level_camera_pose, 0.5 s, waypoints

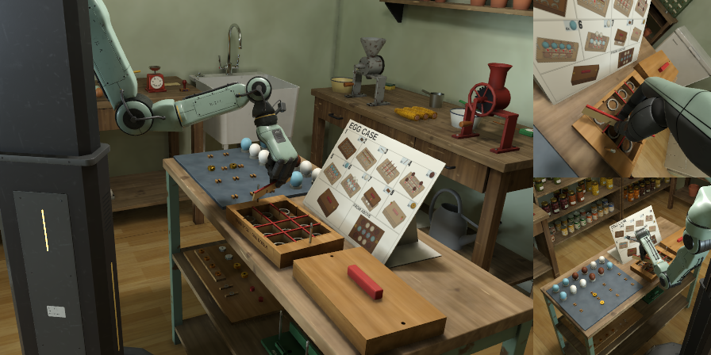R 47 552 1366, -16 98 14, 66 21 -72, 0, tips 19 48 148, 22 65 150, 8 54 76, -14 52 68. Base. Camera 674, 1 37 93, 100 -4 0
R512638592484598514566521428000t500500500i500500500m500500500r500500500 B500500500

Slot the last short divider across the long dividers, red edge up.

R512639582482596521536526410000t501512496i502488496m500499500r500499500
